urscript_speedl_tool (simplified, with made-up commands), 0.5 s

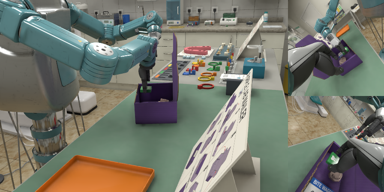R -12 368 1110, -2 100 0, 7 0 100, 25, tips 15 18 124, 15 72 125, 6 45 63. L 25 289 1243, 0 98 -21, 1 21 98, 20, tips 15 -22 125, 15 -72 125, 7 -44 74. Base. Camera 1300, -2 34 94, 100 5 0

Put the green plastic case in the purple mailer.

right: speedl(in_tool([-0.001, 0.002, 0.127, 0.00, 0.00, 0.01]), a=5)
right: rq_move(229)
right: set_thumb([0.000, -0.004, 0.002])
right: set_index([-0.001, 0.004, 0.002])
right: set_middle([0.000, 0.000, 0.000])
left: speedl(in_tool([0.000, 0.000, 0.000, 0.00, 0.00, 0.00]), a=5)
left: rq_move(202)
left: set_thumb([0.000, 0.000, 0.000])
left: set_index([0.000, 0.000, 0.000])
left: set_middle([0.000, 0.000, 0.000])
set_base([0.000, 0.000, 0.000])
